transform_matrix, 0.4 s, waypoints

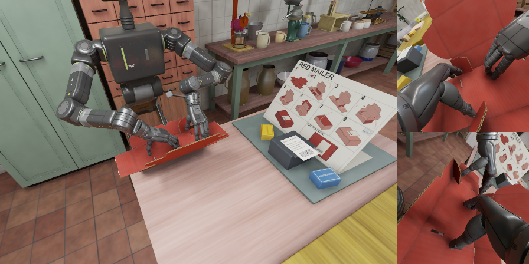R 530 -56 835, 2 3 -100, 9 100 3, 96, tips 15 -12 122, 21 105 125, 4 106 125, -12 107 122, -28 103 103. L 527 88 852, 2 -21 -98, -100 -7 -1, 96, tips 13 12 123, 19 -105 124, 4 -107 125, -13 -107 121, -28 -105 102. Base. Camera 1175 -183 1430, -71 33 -62, 45 89 -4
right matrix: -0.996 0.088 0.019 0.530 0.088 0.996 0.028 -0.056 -0.016 0.030 -0.999 0.835; gripper: 0.096; thumb: 0.015 -0.012 0.122; index: 0.021 0.105 0.125; middle: 0.004 0.106 0.125; ring: -0.012 0.107 0.122; little: -0.028 0.103 0.103
left matrix: 0.064 -0.998 0.023 0.527 -0.975 -0.067 -0.210 0.088 0.212 -0.009 -0.977 0.852; gripper: 0.096; thumb: 0.013 0.012 0.123; index: 0.019 -0.105 0.124; middle: 0.004 -0.107 0.125; ring: -0.013 -0.107 0.121; little: -0.028 -0.105 0.102
base: 0.000 0.000 0.000

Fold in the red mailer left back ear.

right matrix: -0.996 0.088 0.000 0.527 0.088 0.996 -0.002 -0.060 -0.001 -0.002 -1.000 0.819; gripper: 0.087; thumb: 0.017 -0.008 0.122; index: 0.021 0.107 0.124; middle: 0.005 0.098 0.128; ring: -0.012 0.106 0.122; little: -0.029 0.104 0.103
left matrix: 0.114 -0.993 0.023 0.527 -0.984 -0.116 -0.138 0.061 0.140 -0.007 -0.990 0.849; thumb: 0.016 0.012 0.123; index: 0.023 -0.106 0.124; ring: -0.012 -0.107 0.122
